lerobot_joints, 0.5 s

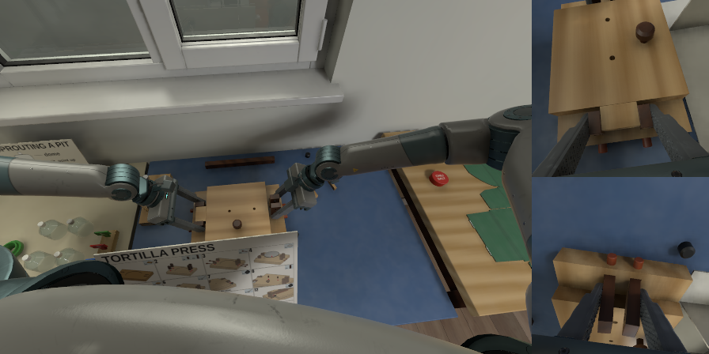R joints 78 24 -117 109 -102 35 -20, 443 36 58, -14 48 -86, -96 -27 0, 51. L joints 63 73 -111 127 60 -31 -15, 378 271 53, 13 -48 -87, -96 -27 0, 84. Torso joints 766. Base. Head 9 57. Camera 123 14 737, 53 9 -84, 16 -99 0
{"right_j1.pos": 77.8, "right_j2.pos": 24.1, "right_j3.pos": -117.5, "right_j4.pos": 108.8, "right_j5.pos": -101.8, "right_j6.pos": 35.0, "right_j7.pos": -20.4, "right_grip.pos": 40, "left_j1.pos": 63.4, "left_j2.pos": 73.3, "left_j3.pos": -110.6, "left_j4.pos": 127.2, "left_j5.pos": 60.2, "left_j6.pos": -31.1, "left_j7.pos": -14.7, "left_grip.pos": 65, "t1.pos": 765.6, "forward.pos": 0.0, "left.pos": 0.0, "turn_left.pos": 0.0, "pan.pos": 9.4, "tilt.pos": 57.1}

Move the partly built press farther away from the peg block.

{"right_j1.pos": 80.1, "right_j2.pos": 25.4, "right_j3.pos": -116.5, "right_j4.pos": 111.6, "right_j5.pos": -100.8, "right_j6.pos": 36.5, "right_j7.pos": -19.5, "right_grip.pos": 9, "left_j1.pos": 65.4, "left_j2.pos": 74.7, "left_j3.pos": -109.4, "left_j4.pos": 130.5, "left_j5.pos": 61.6, "left_j6.pos": -34.0, "left_j7.pos": -14.0, "left_grip.pos": 34, "t1.pos": 766.1, "forward.pos": 0.0, "left.pos": 0.0, "turn_left.pos": 0.0, "pan.pos": 9.4, "tilt.pos": 57.1}
